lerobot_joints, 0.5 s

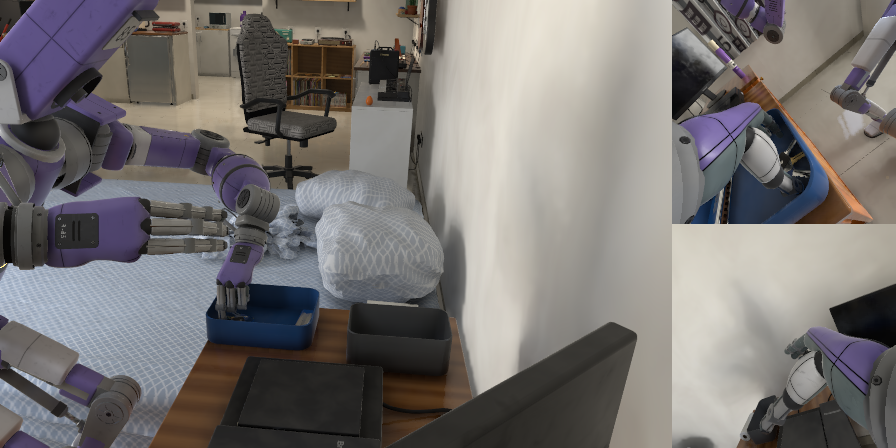R joints 53 38 39 139 -101 78 -119, 462 -250 350, 42 83 -37, 90 -33 29, 96, tips 15 -12 123, 21 106 124, 4 106 125, -13 107 122. L joints 104 60 -82 117 102 -54 -51, 418 110 24, -1 -5 -100, 13 99 -5, 50, tips 15 -2 125, 15 -91 126, 6 -44 74, -10 -40 66. Torso joints 212. Camera 689 -830 590, -7 93 -36, 100 9 3
{"right_j1.pos": 52.8, "right_j2.pos": 38.2, "right_j3.pos": 39.2, "right_j4.pos": 138.6, "right_j5.pos": -101.2, "right_j6.pos": 78.1, "right_j7.pos": -118.5, "right_grip.pos": 100, "right_thumb_x.pos": 14.9, "right_thumb_y.pos": -12.0, "right_thumb_z.pos": 123.1, "right_index_x.pos": 21.1, "right_index_y.pos": 105.6, "right_index_z.pos": 124.2, "right_middle_x.pos": 3.9, "right_middle_y.pos": 106.3, "right_middle_z.pos": 125.3, "right_ring_x.pos": -12.6, "right_ring_y.pos": 106.7, "right_ring_z.pos": 121.6, "left_j1.pos": 103.5, "left_j2.pos": 59.7, "left_j3.pos": -82.2, "left_j4.pos": 117.5, "left_j5.pos": 102.0, "left_j6.pos": -54.3, "left_j7.pos": -50.8, "left_grip.pos": 52, "left_thumb_x.pos": 14.8, "left_thumb_y.pos": -2.4, "left_thumb_z.pos": 124.8, "left_index_x.pos": 15.1, "left_index_y.pos": -90.7, "left_index_z.pos": 125.8, "left_middle_x.pos": 6.2, "left_middle_y.pos": -43.6, "left_middle_z.pos": 74.4, "left_ring_x.pos": -10.1, "left_ring_y.pos": -40.2, "left_ring_z.pos": 66.3, "t1.pos": 212.2}

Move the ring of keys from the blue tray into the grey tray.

{"right_j1.pos": 52.9, "right_j2.pos": 38.3, "right_j3.pos": 39.0, "right_j4.pos": 138.5, "right_j5.pos": -101.4, "right_j6.pos": 78.0, "right_j7.pos": -118.5, "right_grip.pos": 100, "right_thumb_x.pos": 14.9, "right_thumb_y.pos": -12.0, "right_thumb_z.pos": 123.1, "right_index_x.pos": 21.1, "right_index_y.pos": 105.6, "right_index_z.pos": 124.3, "right_middle_x.pos": 3.9, "right_middle_y.pos": 106.3, "right_middle_z.pos": 125.3, "right_ring_x.pos": -12.6, "right_ring_y.pos": 106.7, "right_ring_z.pos": 121.6, "left_j1.pos": 102.0, "left_j2.pos": 59.4, "left_j3.pos": -82.3, "left_j4.pos": 116.3, "left_j5.pos": 102.1, "left_j6.pos": -53.4, "left_j7.pos": -52.6, "left_grip.pos": 51, "left_thumb_x.pos": 14.8, "left_thumb_y.pos": -3.3, "left_thumb_z.pos": 123.8, "left_index_x.pos": 15.1, "left_index_y.pos": -88.7, "left_index_z.pos": 123.3, "left_middle_x.pos": 6.2, "left_middle_y.pos": -43.6, "left_middle_z.pos": 74.5, "left_ring_x.pos": -10.1, "left_ring_y.pos": -40.2, "left_ring_z.pos": 66.4, "t1.pos": 212.1}
